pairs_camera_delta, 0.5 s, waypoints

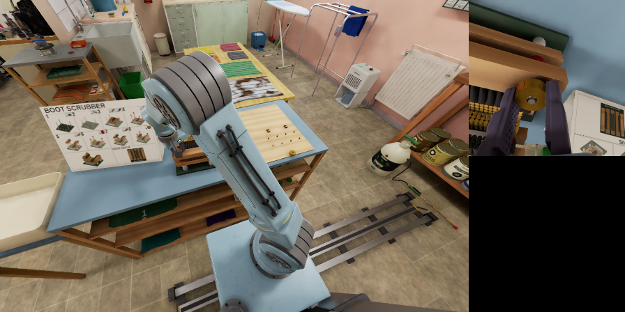R -243 -14 676, 0 62 78, -70 56 -45, 27. Base. Head -19 52. Camera 665, 0 -62 -78

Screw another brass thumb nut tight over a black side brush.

position x=-4 y=-11 z=+9 rotation rx=+0.0 ry=+38.5 rz=+48.5 grip=-27 | base forward=+0 left=+0 turn_left=+0.0
